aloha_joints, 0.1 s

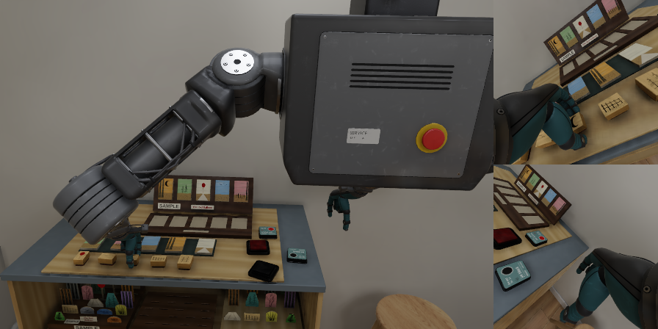R joints 49 42 -95 119 11 -64 75, 394 -60 123, -1 0 -100, 94 34 -1, 53, tips 15 0 124, 15 93 125, 6 44 74, -10 40 66. L joints -48 40 24 95 65 -27 -21, 269 576 31, 0 0 -100, -99 -12 0, 44, tips 15 -17 124, 23 -76 125, 7 -77 125, -10 -40 66. Torso joints 592. Base. Camera -620 209 652, 95 3 -33, 4 -100 2
[-0.837, 0.693, 0.427, 1.654, 1.142, -0.471, -0.360, 0.46, 0.015, -0.017, 0.124, 0.023, -0.076, 0.125, 0.007, -0.077, 0.125, -0.010, -0.040, 0.066, 0.861, 0.737, -1.658, 2.070, 0.199, -1.117, 1.313, 0.55, 0.015, 0.000, 0.124, 0.015, 0.093, 0.125, 0.006, 0.044, 0.074, -0.010, 0.040, 0.066, 0.592, 0.000, 0.000, 0.000]

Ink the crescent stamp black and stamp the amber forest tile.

[-0.836, 0.694, 0.426, 1.651, 1.144, -0.470, -0.362, 0.40, 0.015, -0.022, 0.124, 0.024, -0.072, 0.125, 0.007, -0.073, 0.125, -0.010, -0.040, 0.066, 0.861, 0.737, -1.658, 2.070, 0.198, -1.117, 1.313, 0.56, 0.015, 0.000, 0.124, 0.015, 0.093, 0.125, 0.006, 0.044, 0.074, -0.010, 0.041, 0.066, 0.592, 0.000, 0.000, 0.000]
